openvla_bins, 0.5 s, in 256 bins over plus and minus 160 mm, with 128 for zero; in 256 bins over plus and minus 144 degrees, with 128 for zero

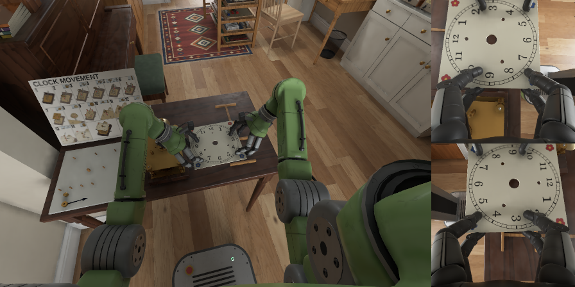R 86 -2 709, -50 58 64, -22 -80 55, 70, tips 19 -43 146, 18 43 147, -18 43 147, -18 -43 147. L -78 30 688, 51 39 77, 23 80 -56, 70, tips 18 43 146, 18 -43 147, -18 -43 147, -18 43 147. Base. Camera 750, 0 -57 -82

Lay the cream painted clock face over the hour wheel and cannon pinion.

128 128 128 128 128 128 137 127 129 129 128 128 128 128 128 128 128 128 128 128 128 128 128 128 128 135 128 126 128 128 129 128 128 128 128 128 128 128 120 133 128
